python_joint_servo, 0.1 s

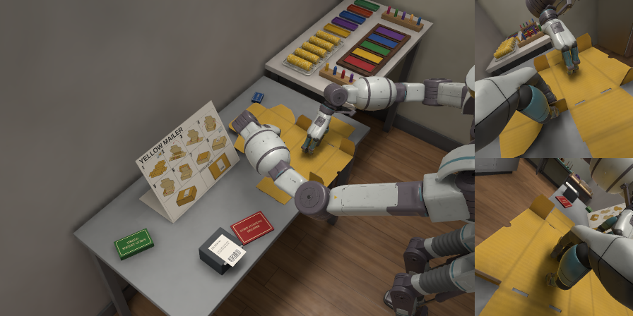R joints 55 46 -44 102 77 -64 -47, 648 -165 24, 8 0 -100, 18 98 1, 41, tips 21 28 153, 30 89 154, 6 89 155. L joints 82 14 -57 55 89 -84 -65, 784 -24 56, -16 3 -99, 17 99 1, 0, tips 20 -47 153, 28 -64 154, 6 -65 155. Torso joints 484. Base. Camera 242 1212 1528, 33 -57 -75, -87 -50 0
right.servo_j([0.954, 0.794, -0.764, 1.778, 1.344, -1.124, -0.816])
right.gripper.move(0.041)
right.move_thumb(0.021, 0.028, 0.153)
right.move_index(0.030, 0.089, 0.154)
right.move_middle(0.006, 0.089, 0.155)
left.servo_j([1.426, 0.237, -1.002, 0.967, 1.558, -1.469, -1.141])
left.gripper.move(0.000)
left.move_thumb(0.020, -0.047, 0.153)
left.move_index(0.028, -0.064, 0.154)
left.move_middle(0.006, -0.065, 0.155)
torso.move(0.484)
base.move(0.000, 0.000, 0.000)

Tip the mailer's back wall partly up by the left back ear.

right.servo_j([0.938, 0.789, -0.765, 1.757, 1.351, -1.105, -0.847])
right.gripper.move(0.040)
right.move_thumb(0.023, 0.029, 0.154)
right.move_index(0.030, 0.088, 0.155)
left.servo_j([1.350, 0.364, -0.997, 1.268, 1.467, -1.305, -1.100])
left.move_thumb(0.024, -0.076, 0.141)
left.move_index(0.029, -0.047, 0.146)
left.move_middle(0.007, -0.054, 0.149)
torso.move(0.483)
